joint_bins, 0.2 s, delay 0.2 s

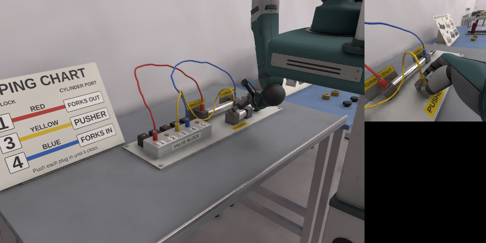R joints 30 84 120 -83 63, 450 -181 919, 74 19 -65, 26 -97 0, 13, tips 15 27 124, 16 67 125, 7 44 74. Torso joints 900. Base. Camera -224 851 1403, 62 -67 -41, -74 -68 1

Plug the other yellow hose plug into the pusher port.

135 122 145 117 128 33 128 128 128 128 128 128 128 128 128 128 128 128 128
